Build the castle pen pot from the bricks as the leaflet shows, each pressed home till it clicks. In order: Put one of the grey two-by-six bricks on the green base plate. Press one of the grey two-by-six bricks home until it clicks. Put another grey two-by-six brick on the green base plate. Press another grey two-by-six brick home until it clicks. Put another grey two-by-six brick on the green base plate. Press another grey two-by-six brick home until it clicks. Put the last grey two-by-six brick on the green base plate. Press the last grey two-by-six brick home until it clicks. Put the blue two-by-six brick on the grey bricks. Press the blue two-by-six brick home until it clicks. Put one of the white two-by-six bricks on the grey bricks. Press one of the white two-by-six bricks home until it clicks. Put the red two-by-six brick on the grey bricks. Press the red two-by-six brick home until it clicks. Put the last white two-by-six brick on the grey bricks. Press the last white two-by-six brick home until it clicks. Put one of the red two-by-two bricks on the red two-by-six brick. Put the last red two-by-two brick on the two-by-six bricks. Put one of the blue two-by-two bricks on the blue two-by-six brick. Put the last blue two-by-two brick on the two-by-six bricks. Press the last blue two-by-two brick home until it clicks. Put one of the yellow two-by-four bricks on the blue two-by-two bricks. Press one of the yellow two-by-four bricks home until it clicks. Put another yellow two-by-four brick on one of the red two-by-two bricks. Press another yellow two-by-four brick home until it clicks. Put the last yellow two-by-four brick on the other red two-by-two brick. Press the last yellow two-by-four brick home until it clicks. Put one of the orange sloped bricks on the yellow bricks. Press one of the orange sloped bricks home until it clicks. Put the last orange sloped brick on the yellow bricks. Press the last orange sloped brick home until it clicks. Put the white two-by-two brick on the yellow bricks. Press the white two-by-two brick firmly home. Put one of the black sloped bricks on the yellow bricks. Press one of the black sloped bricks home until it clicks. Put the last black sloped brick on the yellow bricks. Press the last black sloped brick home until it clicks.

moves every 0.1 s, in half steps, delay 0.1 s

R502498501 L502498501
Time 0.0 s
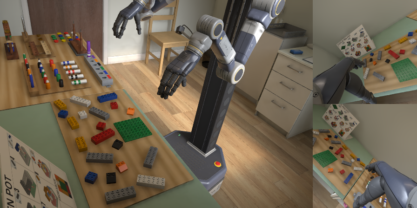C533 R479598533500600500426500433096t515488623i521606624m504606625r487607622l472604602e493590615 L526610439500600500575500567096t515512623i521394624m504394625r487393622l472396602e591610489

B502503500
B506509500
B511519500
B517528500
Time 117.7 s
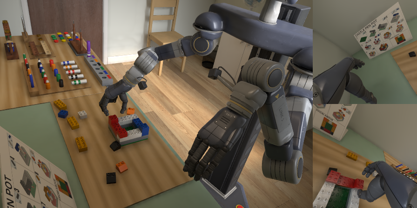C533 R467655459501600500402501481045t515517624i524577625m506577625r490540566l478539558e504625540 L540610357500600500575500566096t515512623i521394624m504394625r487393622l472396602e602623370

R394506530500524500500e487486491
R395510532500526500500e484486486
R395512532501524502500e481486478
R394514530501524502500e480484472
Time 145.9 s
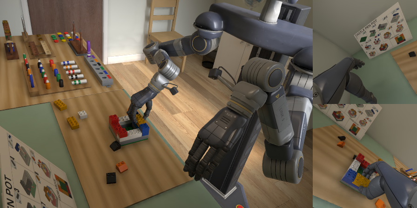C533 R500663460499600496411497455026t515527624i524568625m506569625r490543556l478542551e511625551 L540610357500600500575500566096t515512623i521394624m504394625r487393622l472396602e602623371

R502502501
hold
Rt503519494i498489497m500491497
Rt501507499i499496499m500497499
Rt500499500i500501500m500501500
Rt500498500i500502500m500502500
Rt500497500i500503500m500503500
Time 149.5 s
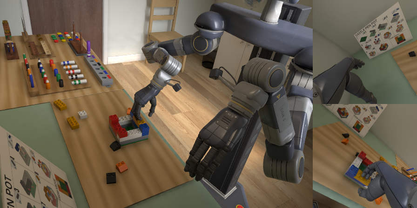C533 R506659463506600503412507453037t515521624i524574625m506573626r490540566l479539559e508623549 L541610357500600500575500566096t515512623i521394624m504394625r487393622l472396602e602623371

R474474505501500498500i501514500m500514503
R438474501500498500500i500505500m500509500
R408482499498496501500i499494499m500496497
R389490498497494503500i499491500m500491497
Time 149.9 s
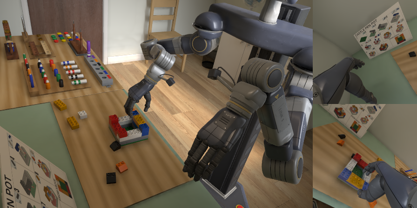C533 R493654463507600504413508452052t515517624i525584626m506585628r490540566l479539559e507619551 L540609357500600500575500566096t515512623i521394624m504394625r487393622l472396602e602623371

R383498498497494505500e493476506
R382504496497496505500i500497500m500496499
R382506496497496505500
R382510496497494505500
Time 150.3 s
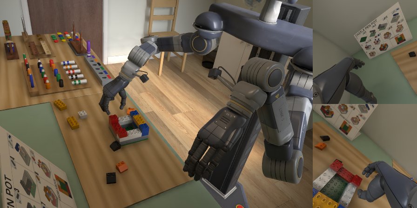C533 R467655462505600502415505448045t515517624i524577626m506577626r490540566l479539559e505615550 L540610357500600500575500566096t515512623i521394624m504394625r487393622l472396602e602623371

R382516496497494505500
R385520497497496505500e474490466
R391528498497496505500
R401536497497496505500
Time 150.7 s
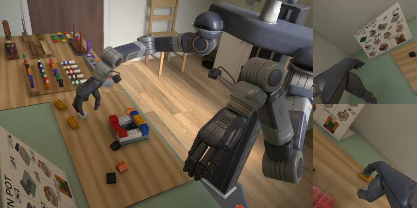C533 R441659461502600500417502445045t515517624i524577626m506577626r490540566l479539559e500614544 L540610357500600500575500566096t515512623i521394624m504394625r487393622l472396602e602623371

R431544497499496504500
R462542498
R485526498
hold
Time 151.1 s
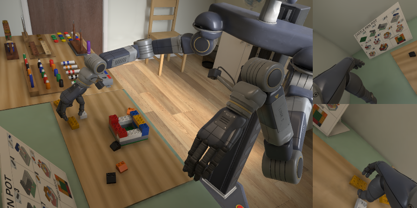C533 R429667461501600500417501443045t515517624i524577626m506577626r490540566l479539559e498616538 L540610357500600500575500566096t515512623i521394624m504394625r487393622l472396602e602623371

hold
hold
R502510499
R502518499499500502500
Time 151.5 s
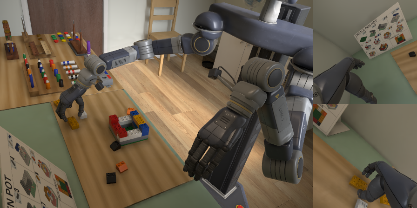C533 R429668460500600500417500444045t515517624i524577626m506577626r490540566l479539559e499617538 L540610357500600500575500566096t515512623i521394624m504394625r487393622l472396602e602623371

R504522499
R502522499t500503500i500495500m500495500e501504496
R502518499t500504500i500494500
R502510499t500508500i500491500m500491500
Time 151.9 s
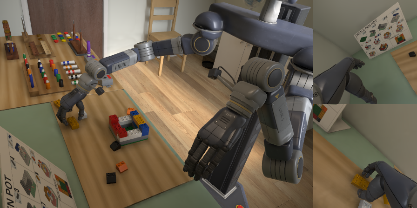C533 R429673460500600499417499444039t515519624i524573626m506573626r490540566l479539559e499618538 L540610357500600500575500566096t515512623i521394624m504394625r487393622l472396602e602623371

R504506501t500510500m500494500
R502502501t500505500i500494500m500494500
Rt500499500i499498500m500499500
R502492501t501511497i498492498m500493497r500500498l500500499
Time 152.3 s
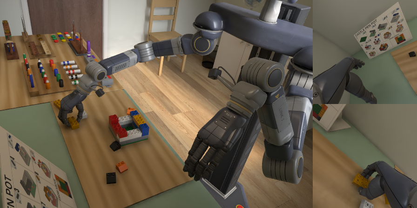C533 R429674460499600499417499444029t515524625i524568626m506568626r490540566l479539559e500619538 L540610357500600500575500566096t515512623i521394624m504394625r487393622l472396602e602623371

R506466500500498500500t502525492i498487495m500488494r500500497l500500497
R513436501500492500500t503531489i498484495m499485494r500500497l501500497
R534428503500476500500r500500497
R557436505500458500500t504532488i498484495m499485494r500500497l501501498
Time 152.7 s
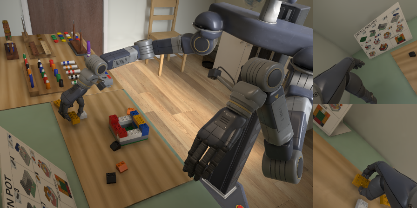C533 R433663461500600500423499437026t515526624i523566625m506566625r490540563l479539556e500615541 L540610357500600500575500566096t515512623i521394624m504394625r487393622l472396602e602623371

R577448507500442500500t503530489m500485494r500500497l500500498e516484541
R590460508500430500500t503528490i498484495m500486495r500500497l500500498e519490538
R596472508502424499500t503526491i498486496m500487495r500500497l500500498e521502529
R600480507500424500500t502524492i499487496m499488495l500501498e516504520
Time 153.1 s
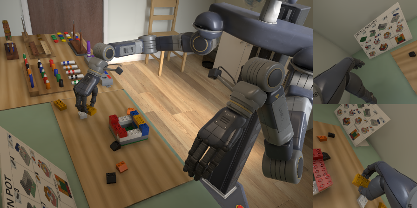C533 R451654462499600500462500407026t515526624i523567625m507567625r490540559l479540554e504614550 L540609357500600500575500566096t515512623i521394624m504394625r487393622l472396602e602623371

R600488507499424498500t502522493m499489496r500501498l500501498
R598494508501424498500t502521494i499488497
R596500508500426500500t502520494i498489497m500490496l500501499
R590504508500432500500r499501499l500501499
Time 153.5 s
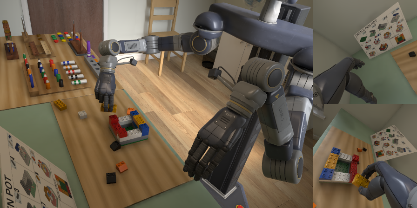C533 R472653464499600500518500402026t515525624i524566625m506567625r490541557l478541552e507616552 L540610357500600500575500566096t515512623i521394624m504394625r487393622l472396602e602623371

R570512505501446498500e498506494
R551518502501462498500r500501499e496502493
R527512501499480498500t502522493m499489496r500502499
hold
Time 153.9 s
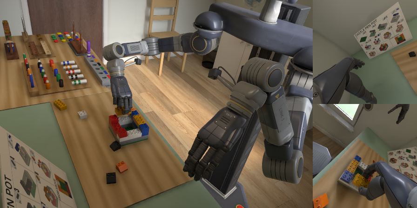C533 R483655465499600499547500411026t515525624i524566625m507567625r490542556l478542551e507617551 L540610357500600500575500566096t515512623i521394624m504394625r487393622l472396602e602623371

hold
Rt502523493i499488496
R502500501
R504502501498500507500
R508506498495500512500
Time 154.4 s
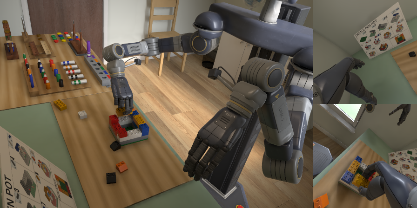C533 R483656465499600499547500412026t515525624i524566625m506567625r490543556l478542551e508618552 L540610357500600500575500566096t515512623i521394624m504394625r487393622l472396602e602623371

R506510498496500509500t502524493i498487497m499488496
R504512501497500505500
R505508503
R507502504
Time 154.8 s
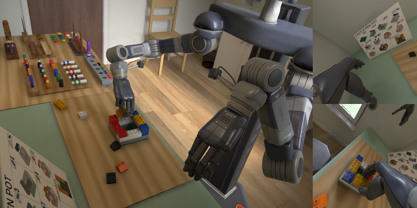C533 R484658465493600496547500412026t515525624i524566626m506566625r490543556l478542551e510620553 L540610357500600500575500566096t515512623i521394624m504394625r487393622l472396602e602623371

R504502501503500497500t502522493i499489496m500490496
R502504499506500492500t502521494
R499510498505500488500i499490497m500491496
R499514498506500490500
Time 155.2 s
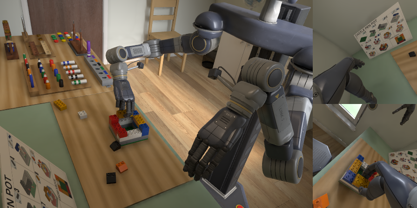C533 R484659465497600499547500412026t514525624i524566625m506566625r490543556l478542551e509620551 L540610357500600500575500566096t515512623i521394624m504394625r487393622l472396602e602623371

R500508500505500495500t502522493i498489497m500490496
hold
Rt503523493
Rt503524493i499488497m499489496
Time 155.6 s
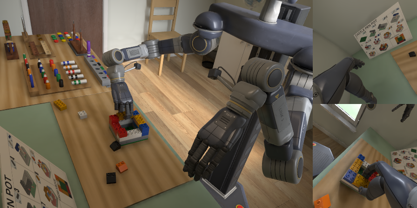C533 R484661465501600501547501412026t515525624i524566625m506566625r490543556l478542551e508620550 L540610357500600500575500566096t515512623i521394624m504394625r487393622l472396602e602623371

R502500499t503524492i499487496
R501504502498502501500
R501508502496502499500t502524493i498488496
R501506504
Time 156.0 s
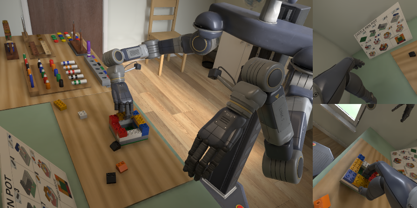C533 R484662465501600500546500411026t515525624i524566625m506566625r490543556l478542551e509621551 L540610357500600500575500566096t515512623i521394624m504394625r487393622l472396602e602623371

hold
R502502499
R503502497
R502502499t502522493
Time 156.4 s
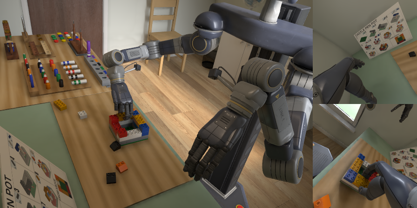C533 R484662465502600499546499411026t515525624i524566625m506566625r490543556l478542551e509621551 L540610357500600500575500566096t515512623i521394624m504394625r487393622l472396602e602623371

R501502502
hold
Rt502524493
hold
Rt502525492i498487496
Rt502519495i499490498m500491497
R501504502t500506499i500497499m500497499
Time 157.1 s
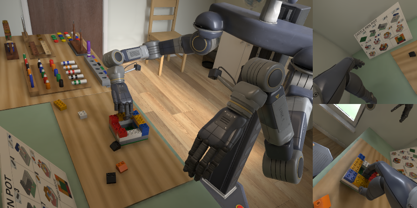C533 R484662465502600499546499411027t515525624i524567625m506567625r490543556l478542551e509621551 L540610357500600500575500566096t515512623i521394624m504394625r487393622l472396602e602623371

Rt500499500i500501500m500501500
Rt500498500i500502500m500502500
Rt500497500i500503500m500503500
Rt500496500i500504500m500504500
Rt500497500
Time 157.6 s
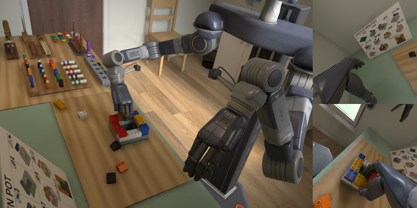C533 R484663465502600500546499411034t515522624i524570625m506570625r490543556l478542551e509621551 L540610357500600500575500566096t515512623i521394624m504394625r487393622l472396602e602623371

Rr500498502l500499502
Ri500501500m500501500r500499504l501497503
Rr500497504l501498505
R502496499r500499505
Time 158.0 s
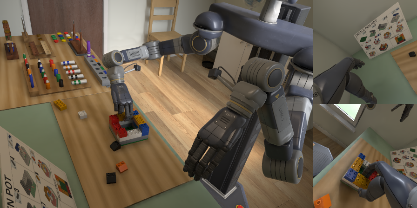C533 R484663465502600499546499411037t515520624i524573625m506573625r490541560l479539554e509621551 L540610357500600500575500566096t515512623i521394624m504394625r487393622l472396602e602623371

Rr500500504l500500502
R504492501r500500504l500500502
R504476501r500500502e492484502
R499464504502502501500r500500502l500500502e488476503
